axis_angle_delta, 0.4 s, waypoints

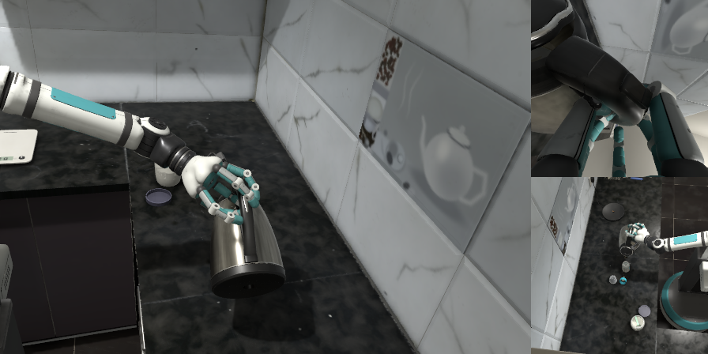R -83 -624 291, -62 -71 -33, -70 31 65, 38, tips 0 -8 140, 26 -14 145, 14 19 153, -30 39 148, -10 -4 147. Camera -779 -377 854, 78 -31 -55, -29 -95 12

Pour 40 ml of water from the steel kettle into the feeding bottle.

position: 0.0 0.1 1.0; rotation: -0.49 0.87 0.05 0.4; gripper: 2.2; thumb: 0.0 1.2 -1.1; index: -0.1 0.0 0.0; middle: -0.3 -0.3 -0.1; ring: 0.0 0.0 0.0; little: 1.2 0.4 -0.7
